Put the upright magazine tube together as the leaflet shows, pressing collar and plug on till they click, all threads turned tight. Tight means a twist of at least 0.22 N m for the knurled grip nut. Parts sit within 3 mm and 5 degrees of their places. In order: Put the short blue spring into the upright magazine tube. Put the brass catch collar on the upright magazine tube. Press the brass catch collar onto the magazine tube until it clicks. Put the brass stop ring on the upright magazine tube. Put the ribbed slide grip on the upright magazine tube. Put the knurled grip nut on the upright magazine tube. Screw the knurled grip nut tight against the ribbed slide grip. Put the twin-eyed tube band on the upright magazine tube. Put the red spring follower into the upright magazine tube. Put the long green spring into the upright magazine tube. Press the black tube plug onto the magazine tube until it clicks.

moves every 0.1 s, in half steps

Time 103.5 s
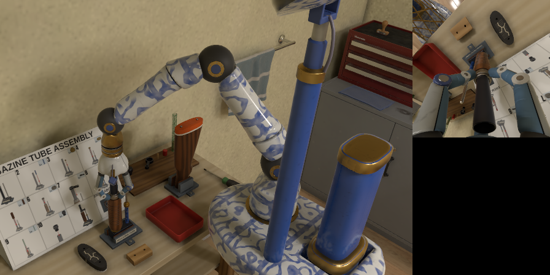C533 R447727517500600500407500536027t500480645i522511645m482510645e515620522

R500498500500608500500t500514494i480491491m518490491
R500496500500570500500t500505498i493497498m506497498
R500498503501522501500t500499500i500501500m499501500
R500498503500460500500t500499500i501501500m499501500
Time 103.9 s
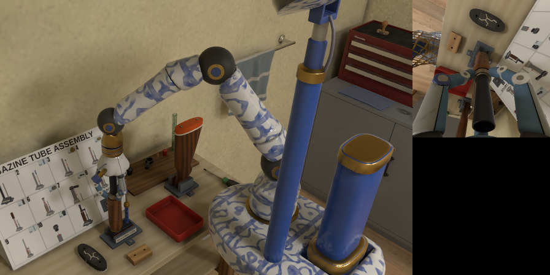C533 R447727517500600500434500575030t500478646i523511646m481510646e515620519

R501498501500412500500t500499499i501502499m498501499
R501500501500390500500t500498499i502501499m498502499
R500500500500386500500
R500500500500386500500t500499500m499501500
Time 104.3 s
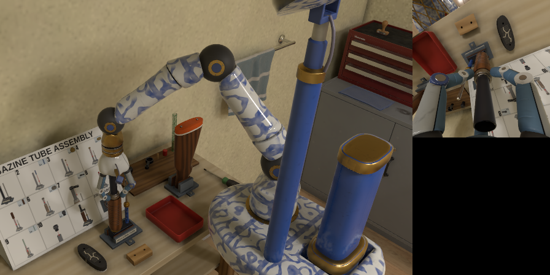C533 R447727518500600500400500506035t500476645i525513645m479512645e515620524

R500500500500392500500t500499502i500501502m500501502
R500500500500430500500t500501502i495498502m501500502
R500500500500480500500t500502501i493497501m502499501
R501500499500540500500t500503500i495498500m504498500
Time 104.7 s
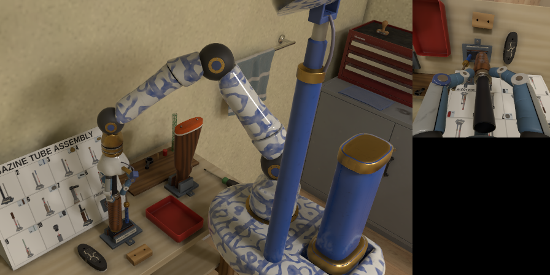C533 R447727517500600500405500470032t500477647i522512647m479512647e515621527

R501500499500586500500t500501499i498500499m502499499
R500498500500610500500t500506497i492497496m508495496
R499498501500616500500t500513494i482491491m517489491
R501498501500614500500t500519491i474486485m525485485
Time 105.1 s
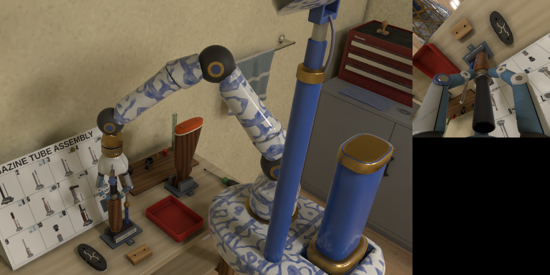C533 R447727517500600500411500546027t500480645i522510646m482512646e515620522

R501498501500606500500t500514494i479490490m519488490
R501498501500570500500t500504498i493497497m505496497
R500498503500522500500t500499500i500502500m498501500
R501498501500460500500t500498500i501502500m497501500
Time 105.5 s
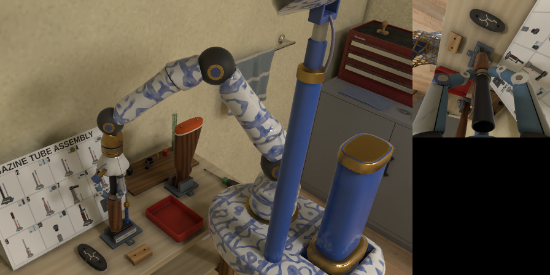C533 R447727517500600500433500575030t500478646i523510646m481512646e515620518

R501498501500412500500t500498500i501503500m497501500
R501500501500390500500t500498500i502502500m497502501
R500500500500386500500t500498500
R500500500500386500500m498501500
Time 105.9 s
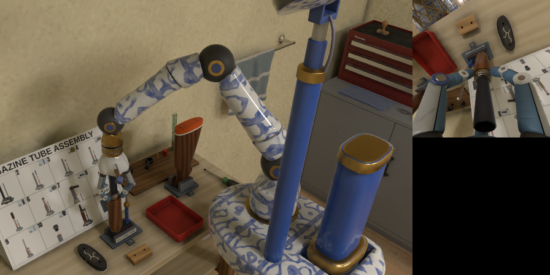C533 R447727517500600500400500506036t500476646i525513646m478514646e515620523

R500500500500394500500t500501501i497500500m501498500
R500500500500430500500t500503501i495499500m503497500
R500500500500480500500
R500500500500540500500t500503500i496498500m503498500
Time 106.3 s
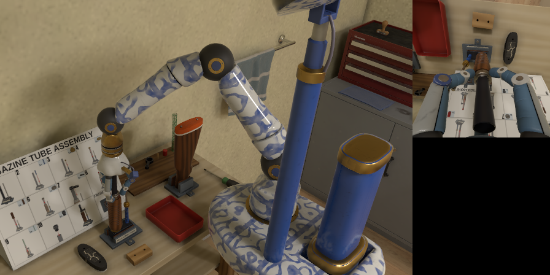C533 R447727518500600500405500470031t500478647i522513647m479512647e515621527

R500500500500586500500t500503499i496498499m503498499
R501498499500610500500t500509496i487493494m512493494
R500498500500616500500t500515492i479489488m520487488
R501498501500614500500t500516491i477488487m521486487
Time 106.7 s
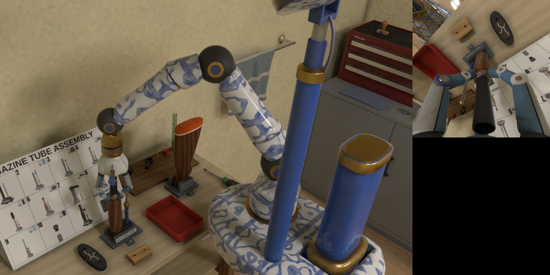C533 R447728517501600500411501546027t500480646i521510646m482512646e515620522

R501498501500606500500t500512495i483492492m515490492
R501496501501570501500t500504499i494498498m505497498
R500496503501522501500t500499501i500501501m499501501
R500498503500460500500t500499500i501502500m498501500
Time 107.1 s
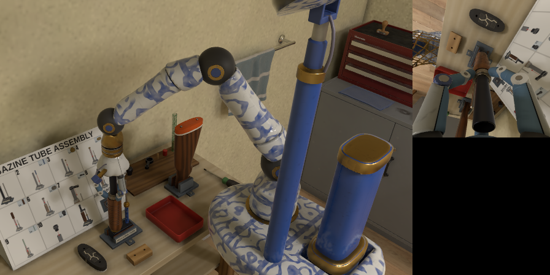C533 R447727517500600500436500577029t500479647i523510647m481512646e515620518

R501498501500412500500t500499500i501502500m497501500e501504530
R501500501500390500500t500498499i502501499m497502500
R501500501500386500500t500497499i504501499m496502500
R500500500500386500500i503501500m498501500
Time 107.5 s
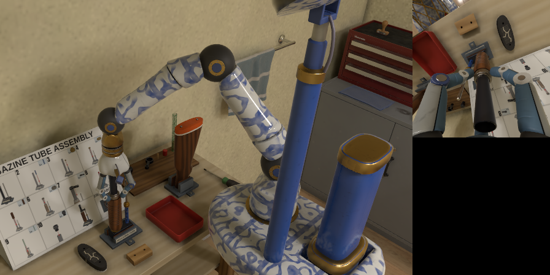C533 R447727518500600500400500506037t500476646i525513646m477514646e515621524

R500500500500392500500t500502500i497500500m502498500
R500500500500430500500t500503501
R500500500500480500500t500503501
R501498499500540500500t500502500i496498500m503498500
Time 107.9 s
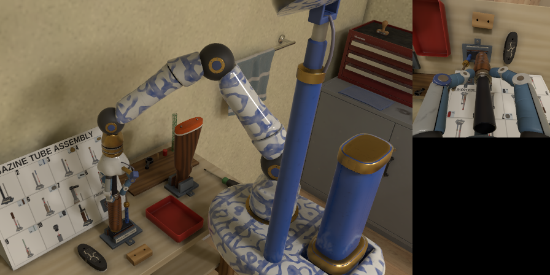C533 R447727518500600500405500470032t500478647i523513646m479512646e515621528

R501498499500586500500t500502500i496498500m499500500
R500500500500610500500t500502499i498499499m502498499
R499500501500614500500t500509497i489494495m511493495
R500500503500614500500t500516492i479490489m521488489
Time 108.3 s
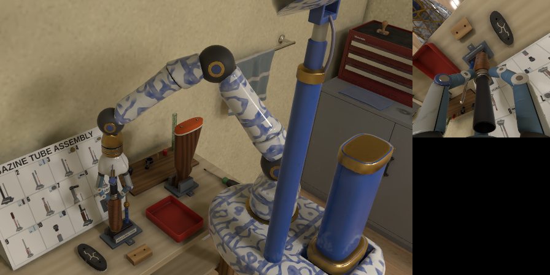C533 R447727517500600500411500545028t500480646i522510646m481511646e515620522

R501498501500608500500t500521489i473486484m524486485
R501498501500570500500i473488485m522486486
Ri473488485
Rm521486487
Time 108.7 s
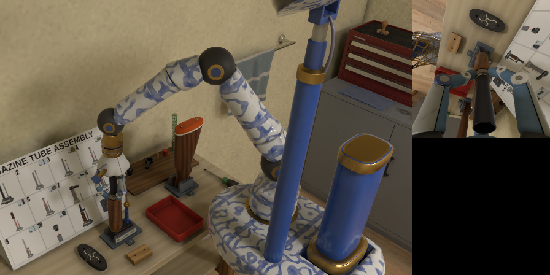C533 R447728517500600500437500577027t500481646i522510646m483511645e515620518

hold
R500500500500500500500
hold
hold
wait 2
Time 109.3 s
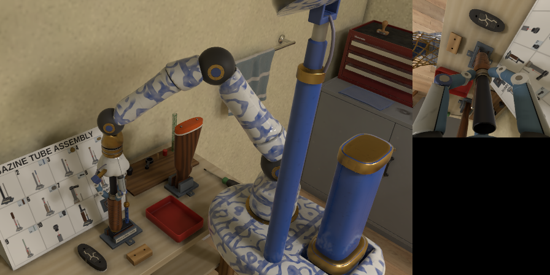C533 R447728517500600500437500578026t500481646i522510646m482511645e515620518

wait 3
Rt500518491i475488486m520486488
R500498503500502500500t500509496i487494495m510493495
R500498503500494500500t500499500i500500501m501500500
R500498503500456500500i501501500m499501500
R500498503500414500500t500499500i501501500m499501500
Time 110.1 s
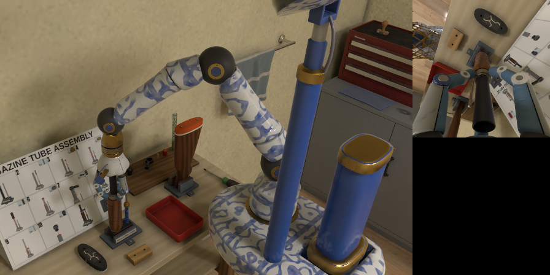C533 R447727517500600500428500569030t500479646i523511647m481511646e515620519

R501500501500390500500t500499499i501501499m499501499
R500500500500386500500t500498500i502501500m498502500
R500500500500386500500t500497499i503501499m497502500
R500500500500394500500t500501501i497500500m497501501
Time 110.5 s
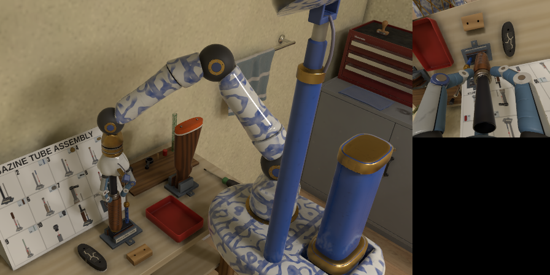C533 R447727518500600500401500486036t500476646i526513646m478513646e515621525

R500498500500430500500t500503501i495499500
R500498500500480500500t500503501i496500501m498501501
R500500500500540500500t500502500i496499500
R500500500500586500500t500503499i496498499m503498499
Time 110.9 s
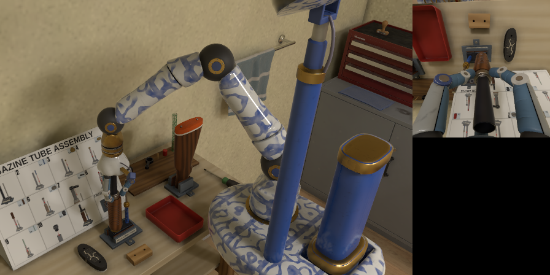C533 R447727517500600500403500477033t500479647i522512647m476514646e515621526

R500500500500610500500t500509496i488494494m512493495
R500498500500614500500t500515493i480491490m519489491
R500498503500614500500t500519490i473488485m522487487
R500498503500608500500t500515493i479491489m517490491
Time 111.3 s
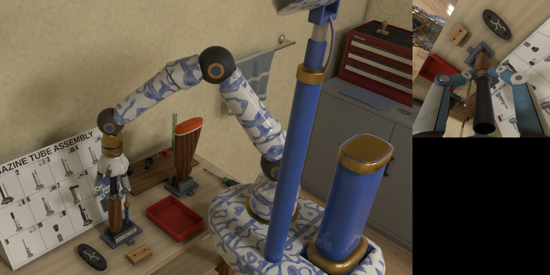C533 R447727517500600499422501562027t500481646i522509646m481511645e515620520

R500498503501572501500t500505498i492497497m505497498
R501498504501522501500t500499500i500501500m498501500
R501498504500460500500t500498500i501502500m498501500
R501498504500414500500t500498500i501502500m497501500
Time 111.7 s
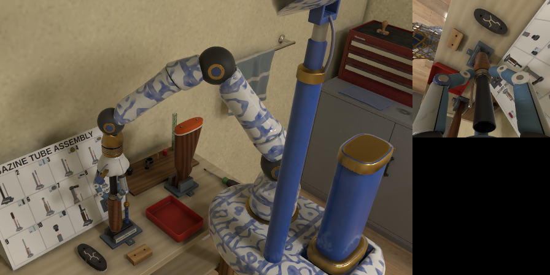C533 R447727517500600500422500563032t500478646i524511646m479512645e515620519

R500500503500390500500t500498500i501502500
R500500500500384500500t500497500i502502500m497502501
R500500500501384499500t500498500i502501500m499501500
R500500500500394500500t500502500i497500500m500500501
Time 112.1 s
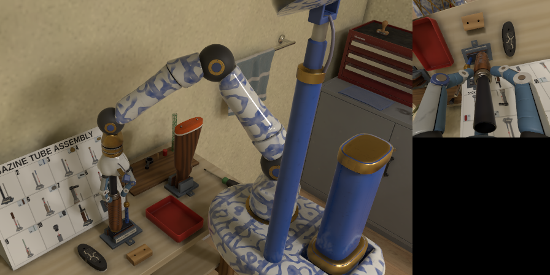C533 R447727518500600500401500486037t500476646i526513647m477514645e515621525

R500500500500432500500t500504500i495499500m502499501
R500500500500478500500
R501498499500538500500i495498500m503498500
R500498500500586500500t500499500i500501500m504498500
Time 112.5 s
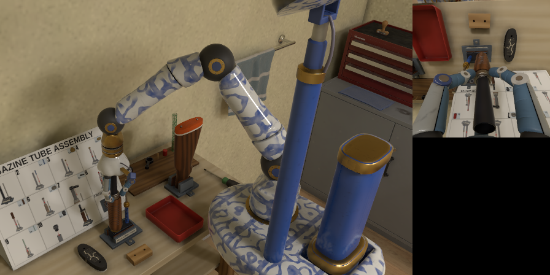C533 R447727517500600500401500485031t500479646i522512647m479513646e515621526

R500500500500610500500t500503499i495498498m504498499
R500500500500616500500t500511496i485492493m513492494
R500500500500616500500t500519491i475487486m522487487
R500498503500608500500t500516493i478489489m519488490
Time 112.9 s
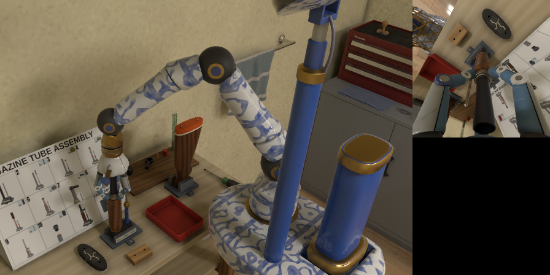C533 R447728517501600500422501563027t500481646i522510646m482511646e515620520

R500498503500570500500t500504498i493497498m506497498
R500498503501522501500t500498501i501502501m498501501
R500498503501460501500t500497500i501503500m497502500
R500500503500412500500t500498500i502503500m497502500
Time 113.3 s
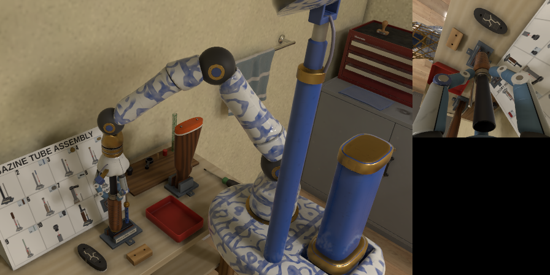C533 R447727517500600500428500570032t500478647i524511647m480512646e515620518

R501500501500390500500t500498499m497502500
R500500500500386500500t500496500i503502500m497502500
R501500499500386500500t500497500
R500500500500392500500t500502500i496499499m502498500
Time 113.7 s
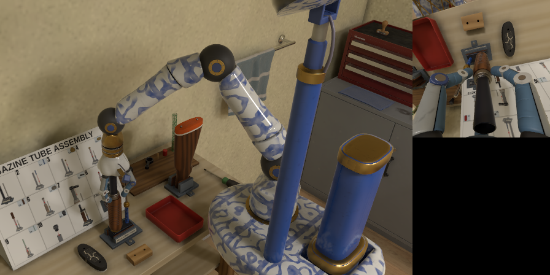C533 R447727517500600500401500486039t500474646i526514647m477514646e515621524

R500500500500430500500t500504500
R500498500500480500500t500504500i495498500
R500498500500540500500t500503500i496498500m504497500
R500500500500586500500i499500500m499500500
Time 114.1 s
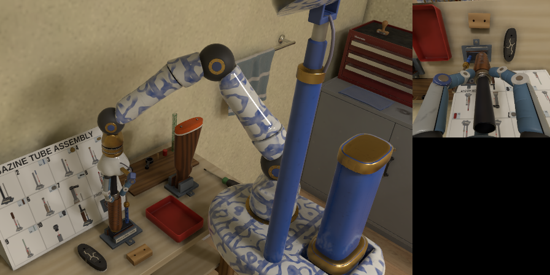C533 R447727517500600500401500485031t500479646i523511647m479512647e515621526

R500500500500610500500t500505498i492497497m507496497
R500500500500616500500t500512494i482492491m517490491
R500498500500616500500t500519490i473486485m525485485
R501498501500606500500t500515493i480489489m519489490
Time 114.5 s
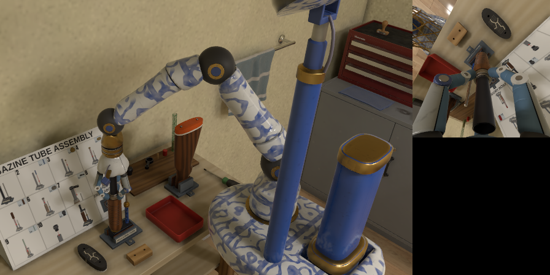C533 R447728517500600500416500555027t500480645i522510646m482511645e515620520

R500498503500568500500t500504499i493497498m505497498
R501498501500522500500t500499501i501502501m498501501
R501498501500462500500t500498500i501502500m497501500
R501498501500412500500t500498500i501503500m497502500
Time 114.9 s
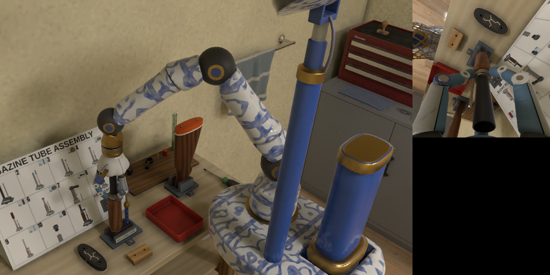C533 R447727517500600500428500570031t500478647i524511647m480512646e515620518

R500500503500390500500t500498500i502502500m497502500
R500500500500386500500t500497499i503501499m497502500
R500500500500386500500t500496500i502501500m498501500
R500500500500392500500t500503500i496499500m501499500e500506534
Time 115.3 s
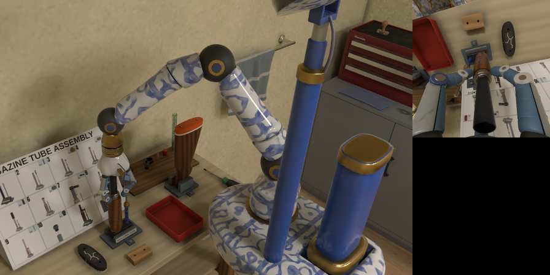C533 R447727518500600500401500486038t500474646i526513646m477514646e515621524

R500500500500430500500t500503501m503498501
R500500500500480500500t500504500
R501500499500540500500t500502500i495498500m503498500
R500498500500586500500t500502499i496498499m503498499
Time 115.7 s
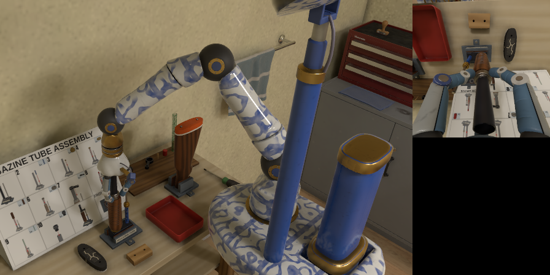C533 R447727517500600500401500485031t500479646i522512647m479513647e515621526

R500498500500610500500t500509497i488494495m511493495
R500500500500616500500t500516493i479489489m520487489
R501498501500614500500t500519490i474487485m524485485
R500498503500606500500t500517491i476488486m522486487
